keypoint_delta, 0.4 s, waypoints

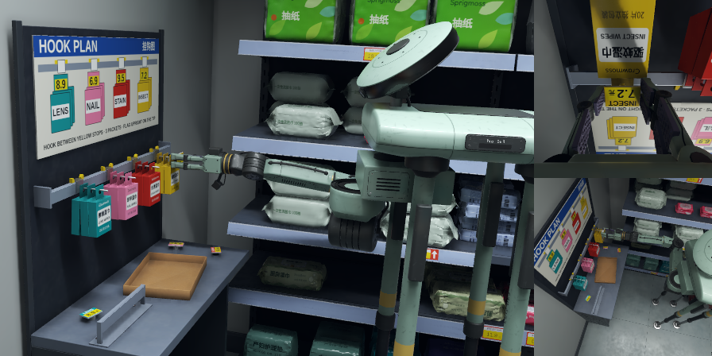R -256 388 1854, -97 0 25, -25 0 -97, 52. Base. Camera 720, 1 23 97, 100 -5 0

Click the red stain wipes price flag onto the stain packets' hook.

R515500497502500506498500492 B500500500
